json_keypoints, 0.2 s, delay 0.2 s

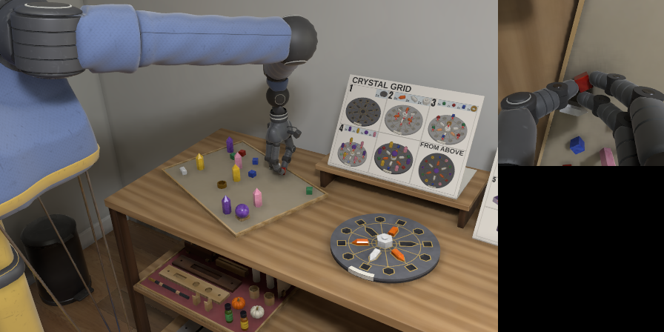R 856 -130 40, 0 -1 -100, -100 0 0, 5, tips 0 -15 176, 15 20 178, -15 6 176. Base. Camera -411 -1238 981, 62 62 -48, 68 -73 -7
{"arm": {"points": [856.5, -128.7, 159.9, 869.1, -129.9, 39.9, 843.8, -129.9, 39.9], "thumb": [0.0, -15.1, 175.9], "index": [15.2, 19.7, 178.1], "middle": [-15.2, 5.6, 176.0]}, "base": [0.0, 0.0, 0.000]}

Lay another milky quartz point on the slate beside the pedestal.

{"arm": {"points": [842.1, -132.9, 158.4, 851.1, -133.7, 38.4, 831.1, -133.7, 38.5], "thumb": [0.0, -9.2, 173.8], "index": [15.2, 11.0, 175.1], "middle": [-15.2, 4.9, 175.9]}}
